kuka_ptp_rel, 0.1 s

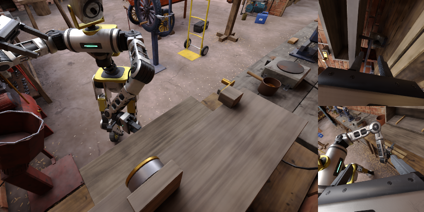R joints 91 31 -40 91 -52 93 -20, 366 -45 1310, -23 79 -56, 97 22 -10, 110. L joints 92 21 -141 100 -142 115 63, 481 319 937, 50 86 -11, -6 -9 -99, 41. Torso joints 432. Camera 860 452 1550, -67 -9 -73, -10 99 -3

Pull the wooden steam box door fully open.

R: PTP_REL {A1 -0.44, A2 0.22, A3 0.00, A4 0.52, A5 -0.10, A6 -0.23, A7 -0.08}
L: PTP_REL {A1 -1.50, A2 -0.49, A3 1.58, A4 0.26, A5 0.53, A6 0.18, A7 0.85}
L: GRIP(49.5)
SET_torso({t1 2.9})
